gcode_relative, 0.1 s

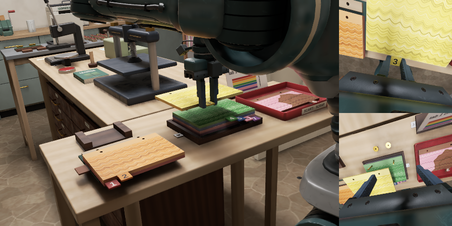R 502 -186 209, 2 -1 -100, -18 -98 0, 110. L 358 6 128, 0 1 -100, -16 -99 -1, 26. Base. Camera -252 615 423, 74 -58 -35, -64 -77 -8

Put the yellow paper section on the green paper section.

T2 G91 G1 X2.6 Y-17.9 Z1.8 A0.0 B0.0 C0.0 S0.3
